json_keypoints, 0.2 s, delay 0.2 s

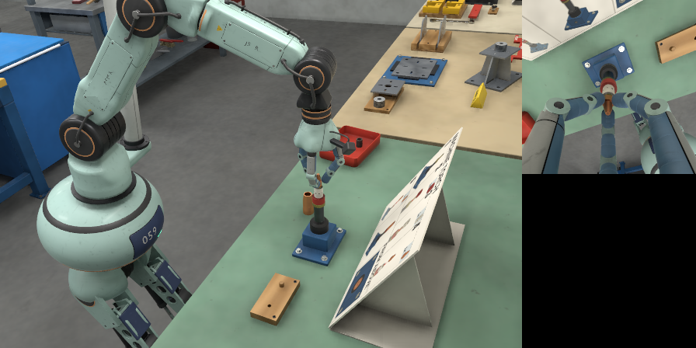R 529 50 193, 0 0 -100, -86 -51 0, 13, tips 0 -15 146, 11 7 145, -14 6 145. Base. Camera 802 -795 803, -36 75 -55, 92 38 -9
{"arm": {"points": [529.5, 49.6, 313.2, 543.3, 58.5, 193.2, 515.1, 41.7, 193.2], "thumb": [0.0, -15.1, 145.5], "index": [11.2, 6.5, 144.7], "middle": [-13.7, 6.4, 145.3]}, "base": [0.0, 0.0, 0.000]}

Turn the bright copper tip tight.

{"arm": {"points": [529.6, 50.9, 309.3, 534.7, 70.0, 189.3, 523.5, 31.9, 189.3], "thumb": [0.0, -18.0, 145.6], "index": [14.5, 8.1, 145.0], "middle": [-15.5, 7.6, 145.5]}, "base": [0.0, 0.1, 0.000]}
